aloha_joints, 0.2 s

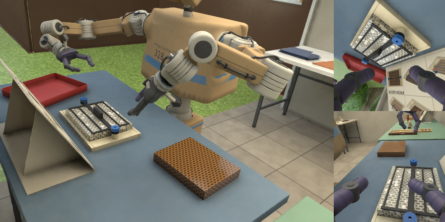R joints 60 59 -49 87 -69 58 129, 376 -215 180, -13 97 -18, 99 10 -12, 51, tips 0 -35 146, 0 32 146. L joints 94 50 -72 99 -71 29 7, 421 169 180, 4 -69 -72, 81 44 -38, 43, tips 0 33 146, 0 -26 146. Torso joints 450. Base. Camera 937 779 570, -66 -60 -45, -71 70 9
[1.639, 0.875, -1.248, 1.731, -1.241, 0.501, 0.115, 0.34, 0.000, 0.033, 0.146, 0.000, -0.026, 0.146, 1.056, 1.032, -0.862, 1.525, -1.204, 1.019, 2.256, 0.40, 0.000, -0.035, 0.146, 0.000, 0.032, 0.146, 0.450, 0.000, 0.000, 0.000]

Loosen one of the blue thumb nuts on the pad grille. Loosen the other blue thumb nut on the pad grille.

[1.796, 0.764, -1.446, 1.675, -1.224, 0.511, -0.215, 0.39, 0.000, 0.035, 0.146, 0.000, -0.034, 0.147, 1.258, 0.991, -1.083, 1.467, -1.243, 1.003, 2.143, 0.40, 0.000, -0.035, 0.146, 0.000, 0.035, 0.147, 0.449, 0.000, 0.000, 0.000]
